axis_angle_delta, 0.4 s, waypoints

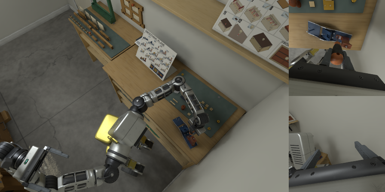R -39 -273 683, 97 6 -24, 8 -99 7, 110. L 429 219 191, -6 -8 -100, 79 -62 0, 31. Base. Camera 314 -164 1321, -23 41 -88, 93 37 -7

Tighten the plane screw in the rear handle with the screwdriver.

right position: 0.0 0.1 -0.1; rotation: 0.09 0.97 -0.21 0.7
left position: 0.0 0.0 -0.2; rotation: 0.00 0.00 1.00 35.0; gripper: 0.0
base: 0.0 0.0 0.0
